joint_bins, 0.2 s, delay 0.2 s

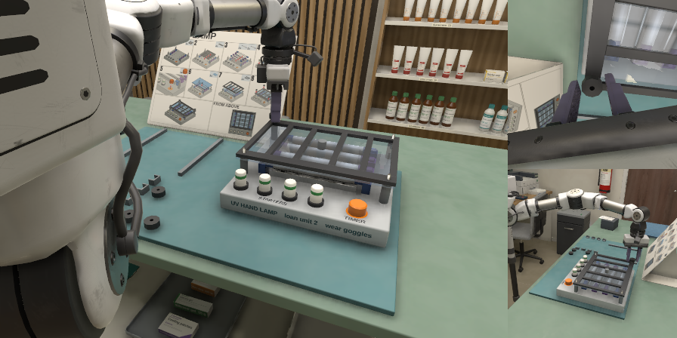R joints -33 105 102 58 71 89 -133, 896 52 116, 0 0 -100, -94 -35 0, 35. Torso joints 619. Base. Camera 145 -184 394, 82 32 -48, 36 -93 1

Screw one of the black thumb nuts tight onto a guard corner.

128 128 128 128 128 128 126 65 128 128 128 128
